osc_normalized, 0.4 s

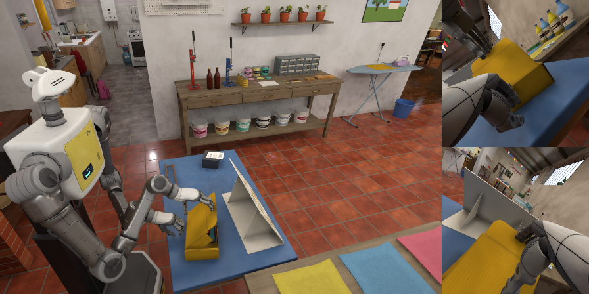R 557 -29 985, 27 1 -96, 96 5 27, 104, tips 9 -10 133, 25 112 135, 7 112 136, -11 113 132. L 442 -35 818, 41 0 -91, -91 2 -41, 24, tips 15 -31 134, 25 -71 135, 7 -71 135, -11 -71 132. Base. Camera 646 -816 1821, 2 84 -54, 100 -2 0

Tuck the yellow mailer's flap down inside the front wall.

[0.266, 0.010, -0.322, -0.008, 0.220, -0.003, -1.00, 0.000, 0.000, 0.000, 0.000, 0.000, 0.000, 0.000, 0.000, 0.000, 0.000, 0.000, 0.000, 0.083, -0.046, -0.005, 0.000, 0.000, 0.000, 0.54, 0.000, 0.000, 0.000, 0.000, 0.000, 0.000, 0.000, 0.000, 0.000, 0.000, 0.000, 0.000, 0.000, 0.000, 0.000]
